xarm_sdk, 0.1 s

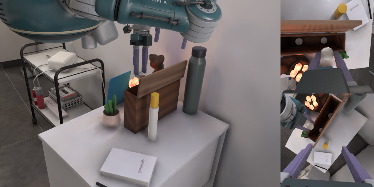R 320 -142 377, 3 17 -98, 61 -78 -12, 80. L 298 -16 229, -13 -18 -97, -96 -21 17, 36. Camera -247 -729 622, 54 69 -48, 80 -59 4
right.set_servo_cartesian([320.0, -142.0, 376.9, -172.9, -7.2, 36.9])
right.set_gripper_position(850)
left.set_servo_cartesian([297.8, -15.9, 229.3, 170.2, -8.6, -76.2])
left.set_gripper_position(384)

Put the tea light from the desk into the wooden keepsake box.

right.set_servo_cartesian([320.0, -142.1, 376.9, -172.8, -7.2, 36.8])
left.set_servo_cartesian([339.8, -30.5, 222.6, 178.4, -5.5, -80.2])
left.set_gripper_position(348)
